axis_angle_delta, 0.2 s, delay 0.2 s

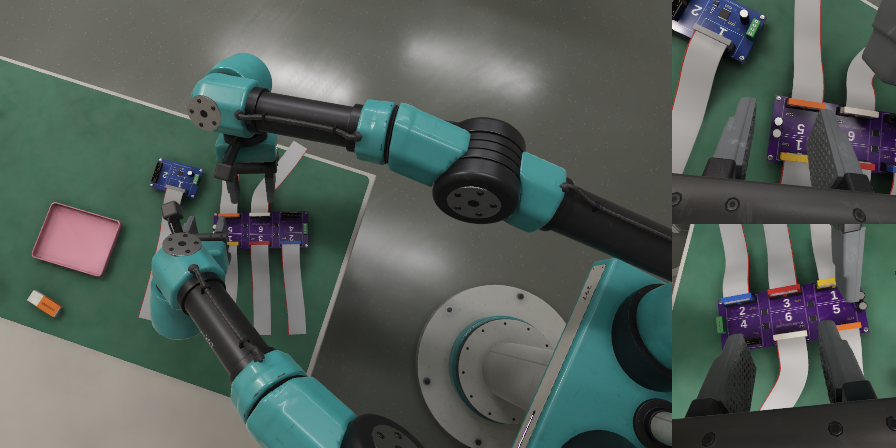R 782 -21 102, -34 62 -71, 88 48 0, 51. L 827 71 76, 34 -62 -71, -87 -48 0, 42. Camera 559 91 946, 8 -15 -99, -88 -47 0

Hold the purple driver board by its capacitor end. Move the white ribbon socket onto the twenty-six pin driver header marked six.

right position: 0.9 -1.8 2.5; rotation: 0.84 0.29 0.46 0.1
left position: -0.7 1.2 4.9; rotation: 0.26 -0.30 -0.92 0.1; gripper: 5.0
